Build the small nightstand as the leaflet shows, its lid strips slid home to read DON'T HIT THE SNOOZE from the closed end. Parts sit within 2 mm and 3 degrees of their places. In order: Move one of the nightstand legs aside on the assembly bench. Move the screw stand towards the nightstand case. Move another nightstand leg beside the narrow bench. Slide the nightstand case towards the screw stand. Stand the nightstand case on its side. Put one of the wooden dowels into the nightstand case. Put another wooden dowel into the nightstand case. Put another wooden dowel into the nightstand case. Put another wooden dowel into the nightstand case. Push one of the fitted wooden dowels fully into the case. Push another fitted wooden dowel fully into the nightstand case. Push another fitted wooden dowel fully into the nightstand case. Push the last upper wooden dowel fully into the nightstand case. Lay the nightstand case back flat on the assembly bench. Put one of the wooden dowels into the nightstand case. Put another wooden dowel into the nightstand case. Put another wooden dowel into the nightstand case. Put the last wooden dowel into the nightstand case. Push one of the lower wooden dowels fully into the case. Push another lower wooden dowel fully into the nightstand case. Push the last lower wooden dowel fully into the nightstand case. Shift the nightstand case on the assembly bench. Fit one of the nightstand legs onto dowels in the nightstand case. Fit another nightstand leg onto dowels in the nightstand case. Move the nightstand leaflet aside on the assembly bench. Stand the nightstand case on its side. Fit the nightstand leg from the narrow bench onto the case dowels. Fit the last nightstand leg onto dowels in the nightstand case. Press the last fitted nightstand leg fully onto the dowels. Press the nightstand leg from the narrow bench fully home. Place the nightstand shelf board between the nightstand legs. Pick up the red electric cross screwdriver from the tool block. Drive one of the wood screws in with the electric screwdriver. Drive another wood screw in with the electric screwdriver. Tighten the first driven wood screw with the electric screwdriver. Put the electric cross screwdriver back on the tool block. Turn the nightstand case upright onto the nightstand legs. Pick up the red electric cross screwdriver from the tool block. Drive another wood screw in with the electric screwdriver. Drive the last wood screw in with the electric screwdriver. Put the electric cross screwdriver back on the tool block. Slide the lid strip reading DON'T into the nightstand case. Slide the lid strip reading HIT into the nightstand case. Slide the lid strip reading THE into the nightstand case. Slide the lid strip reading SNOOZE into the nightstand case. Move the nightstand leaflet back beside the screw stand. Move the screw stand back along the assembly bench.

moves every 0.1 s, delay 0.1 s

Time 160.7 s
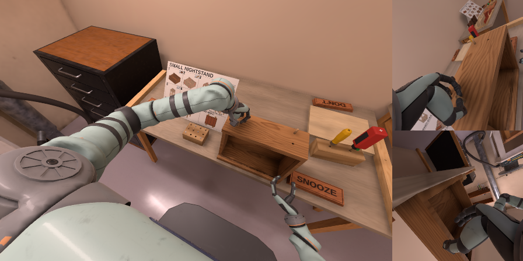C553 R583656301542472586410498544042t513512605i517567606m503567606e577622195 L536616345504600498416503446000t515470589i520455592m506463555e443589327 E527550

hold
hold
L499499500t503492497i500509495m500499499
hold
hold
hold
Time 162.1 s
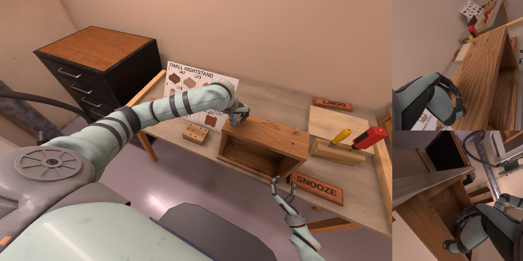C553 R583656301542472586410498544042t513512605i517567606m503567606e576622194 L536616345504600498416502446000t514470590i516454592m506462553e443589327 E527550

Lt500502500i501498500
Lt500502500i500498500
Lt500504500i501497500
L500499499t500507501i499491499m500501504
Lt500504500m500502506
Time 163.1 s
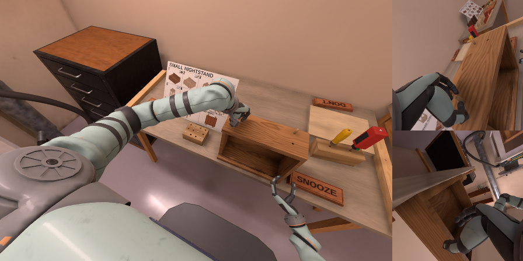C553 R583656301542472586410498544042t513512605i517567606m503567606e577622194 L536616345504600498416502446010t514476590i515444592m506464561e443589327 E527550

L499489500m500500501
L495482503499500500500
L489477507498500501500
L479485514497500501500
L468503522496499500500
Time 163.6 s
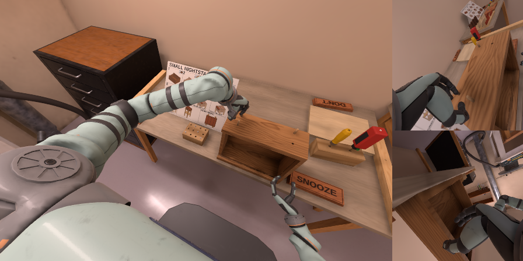C553 R583656301542472586410498544042t513512605i517567606m503567606e576622194 L533608347504600496416501446011t514477591i514444592m506464562e442585329 E527550

L462518526497499500500
L462525526499499500500
L465530524499499500500
L467533522500499500500
L468534521501498501500
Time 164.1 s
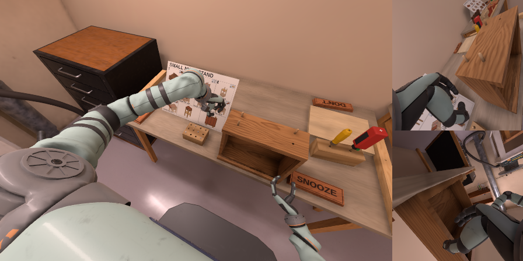C553 R583656301542472586410498544042t513512605i517567606m503567606e577622194 L514621361504600492417498444011t514477591i514444592m506464562e427586325 E527550

L470535521501498501500e488514486
L471537520502498501500
L472539518503498501500
L474540517503498501500
L477541515503497501500
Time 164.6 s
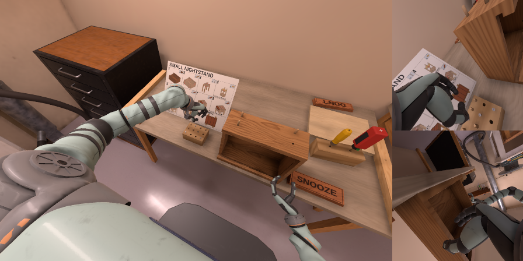C553 R583656301542472586410498544042t513512605i517567606m503567606e577622194 L497644374503600495419499441011t514477591i514444592m506464562e420594317 E527550

L482538512504497502500
L488531508504498502500
L493520503503498501500
L498507500
hold
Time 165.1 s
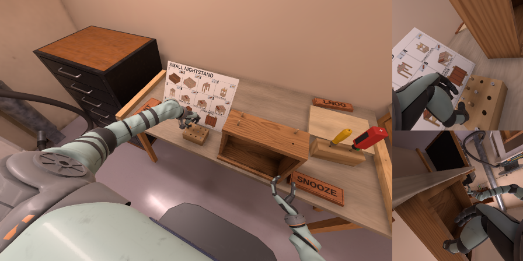C553 R583656301542472586410498544042t513512605i517567606m503567606e577622194 L491659378501600500421500438011t514477591i514444592m506464562e422599314 E527550

hold
hold
hold
hold
L501498499
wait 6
L500510499
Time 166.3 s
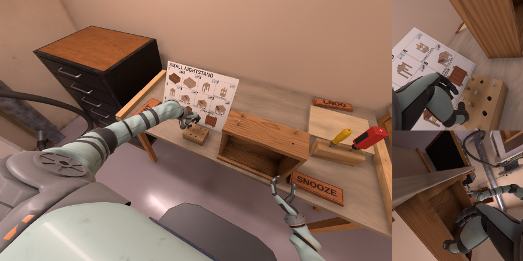C553 R583656301542472586410498544042t513512605i517567606m503567606e577622194 L491659378501600500422501438011t514477591i514444592m506464562e422599314 E527550

L500520498
L500519498
L499513499
L500509499
L500506499
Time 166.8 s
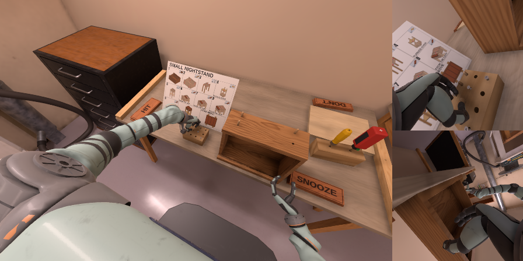C553 R583656301542472586410498544042t513512605i517567606m503567606e577622194 L491667378501600500421500438011t514477591i514444592m506464562e425602313 E527550

hold
L500499499
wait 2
Lt501495500i501505500
hold
Li500505500
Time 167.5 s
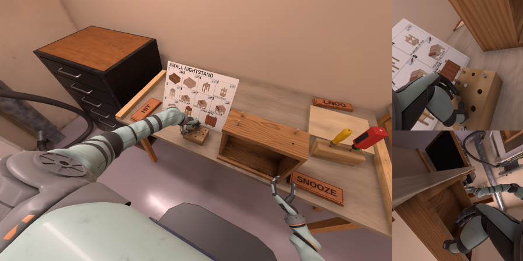C553 R583656301542472586410498544042t513512605i517567606m503567606e577622194 L491669378501600500422501438007t514475591i515447592m506464562e426602312 E527550

Li500505500
Lt500499500i501505500
Lt500499500i501505500
Lt500497500i501505500
Lt500500499i500501499
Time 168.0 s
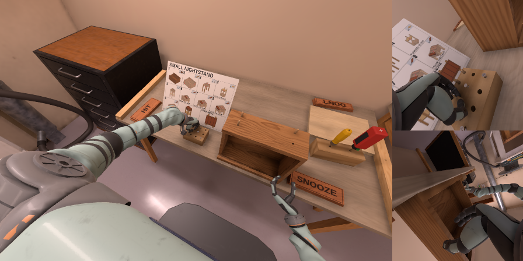C553 R583656301542472586410498544042t513512605i517567606m503567606e577622194 L491669378501600500422501438000t515472591i516454592m506464562e426602312 E527550

Lt500499498i500501498m500500499
L500499499m500500498
Lt500497499i500503499
Lm500500498
Lm500500498
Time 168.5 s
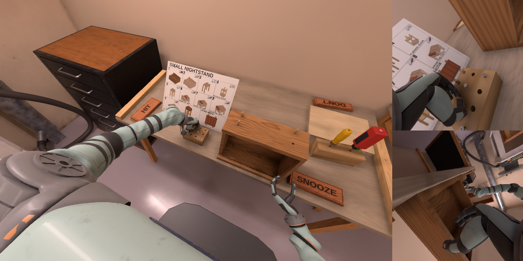C553 R583656301542472586410498544042t513512605i517567606m503567606e577622194 L491669378501600500422501438000t515472590i516455591m506464560e426602312 E527550

hold
hold
hold
L500493500
L500489500
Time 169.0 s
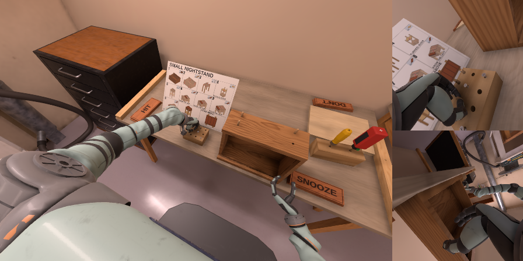C553 R583656301542472586410498544042t513512605i517567606m503567606e577622194 L491669378501600500422500438000t515472590i516455592m506464559e426602312 E527550

L500487499
L499487499
L500487499
L500488499
L500492499
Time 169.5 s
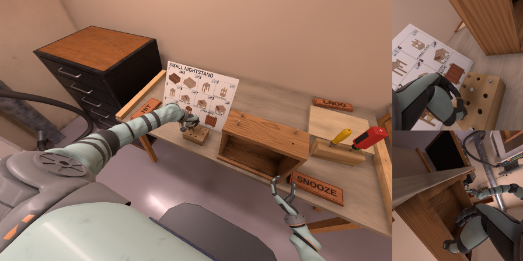C553 R583656301542472586410498544042t513512605i517567606m503567606e577622194 L491663378501600500422501438000t515472590i516455592m506464559e423601313 E527550

hold
hold
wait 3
L501481499498503498500
L503464499496505496500
L507454496495506494500
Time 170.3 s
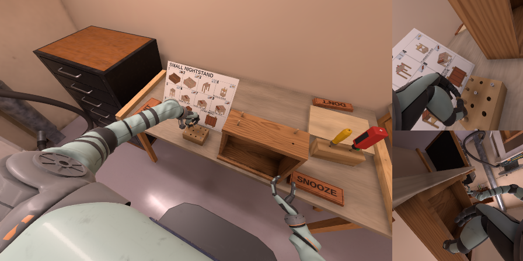C553 R583656301542472586410498544042t513512605i517567606m503567606e577622194 L491656378503600498420501440000t515472590i516455592m506464559e422599314 E527550

L513451492494507494500
L519450489494507494500
L523452486495507495500
L527455483496506496500
L531459481496505496500
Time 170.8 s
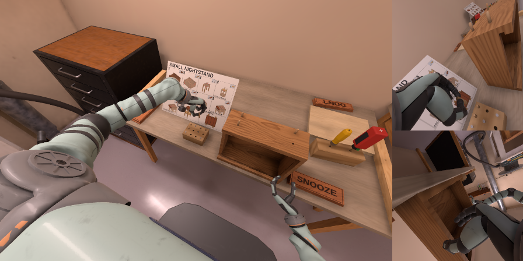C553 R583656301542472586410498544042t513512605i517567606m503567606e577622194 L501631372512599488413504450000t515472590i516455592m506464559e419590320 E527550

L533462479496504497500
L534464477497504498500
L536466476498503498500
L538469475499503498500
L539472475499503499500
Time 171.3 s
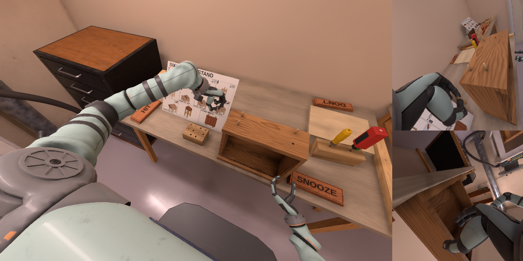C553 R583656301542472586410498544042t513512605i517567606m503567606e577622194 L520612360515597482410505456000t515472590i516455592m506464559e426583327 E527550

L540474474
L541476473e533495508
L541478472
L542481472501500500500
L543483472502500501500
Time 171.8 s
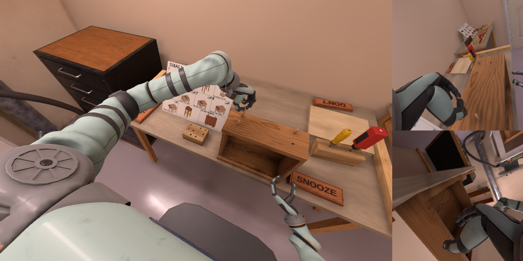C553 R583656301542472586410498544042t513512605i517567606m503567606e577622194 L542600346514597481409505458000t515471590i516455592m506464559e443579332 E527550

L544486471503499501500
L544491471503498501500
L544496471504497502500
L544501471505495503500
L543511473507493503500
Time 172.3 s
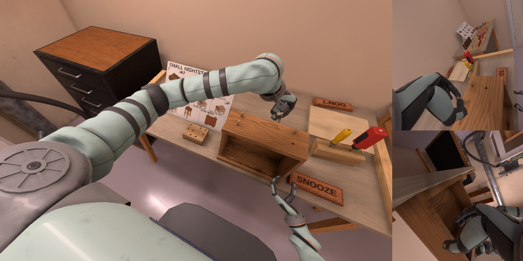C553 R583656301542472586410498544042t513512605i517567606m503567606e576622194 L567596331511599487411504455000t515471590i516455592m506464559e467573332 E527550

L538521476509492504500
L525529484508493503500
L513531492506495502500
L503525498
L499516500
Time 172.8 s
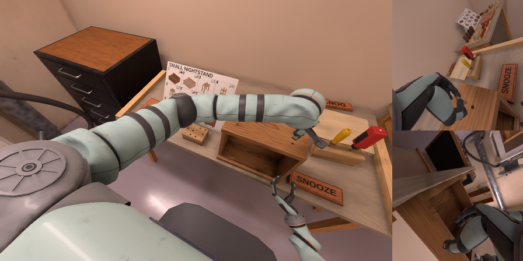C553 R583656301542472586410498544042t513512605i517567606m503567606e576622195 L581610323505600501416505445000t515471590i516455592m506464559e486576322 E527550

L498507500
hold
hold
hold
hold
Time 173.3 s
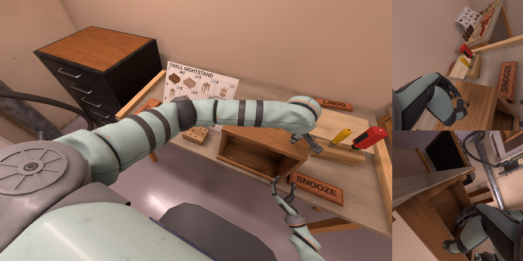C553 R583656301542472586410498544042t513512605i517567606m503567606e576622195 L582612322506600501416505446000t515471590i516455592m506464559e486577322 E527550

L497499500
hold
hold
L498498500
hold
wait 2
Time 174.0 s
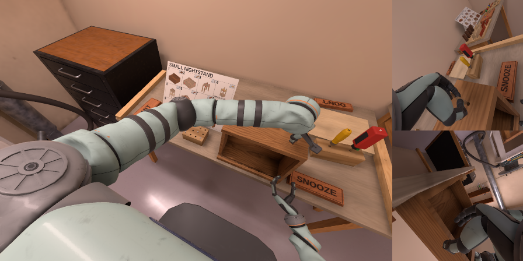C553 R583656301542472586410498544042t513512605i517567606m503567606e576622195 L581613323506600501416505446000t515471590i516455592m506464559e486577322 E527550

hold
hold
L499500499501500500500
L499503499
L499504499
L499503499
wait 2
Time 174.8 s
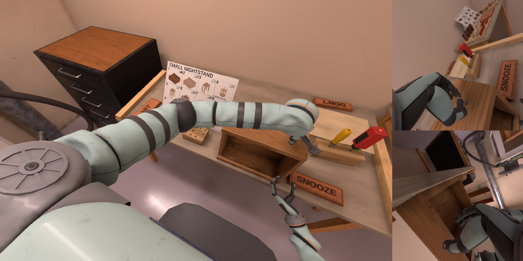C553 R583656301542472586410498544042t513512605i517567606m503567606e576622195 L581615323505600502416505446000t515471590i516455592m506464559e486578321 E527550

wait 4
L498500499t501496499i501505498
L498501499t502492497i502507496m500500498
L499502500t502490496i502509495m500500497
L499502500i501509494
L499502499m500500497
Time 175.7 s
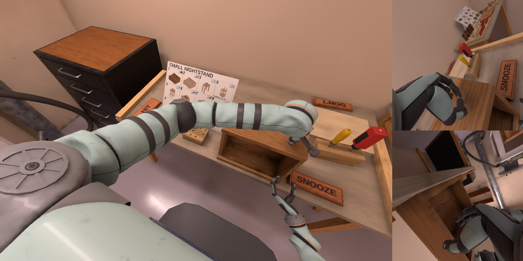C553 R583656301542472586410498544042t513512605i517567606m503567606e577622195 L581615323506600501416506446000t515471590i516455592m506463556e486579321 E527550

hold
L499501500
Lm500499499
hold
hold
L499499500
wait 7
Lt501493497i501507496m500500499
